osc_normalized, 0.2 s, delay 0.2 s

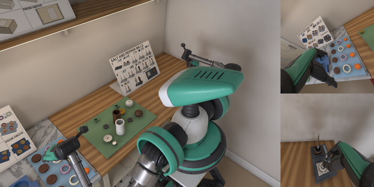R 426 -670 145, 37 -22 -90, -51 -86 1, 4, tips 15 32 124, 16 57 125, 7 43 69, -10 41 61, -21 40 55. L 342 480 239, 0 0 -100, -96 -26 0, 96, tips 15 12 123, 21 -106 124, 4 -106 125, -13 -107 122, -28 -104 102. Base. Camera -231 600 1037, 52 -55 -65, -73 -69 0

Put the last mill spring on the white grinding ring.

[-0.002, -0.001, -0.155, 0.000, 0.000, 0.000, 1.00, 0.000, 0.000, 0.000, 0.000, 0.000, 0.000, 0.000, 0.000, 0.000, 0.000, 0.000, 0.000, 0.000, 0.000, 0.000, 0.000, 0.000, 0.000, 0.000, 0.000, 0.000, -1.00, 0.000, 0.000, 0.000, 0.000, 0.000, 0.000, 0.000, 0.000, 0.000, 0.000, 0.000, 0.000, 0.000, 0.000, 0.000, 0.000, 0.000, 0.000]
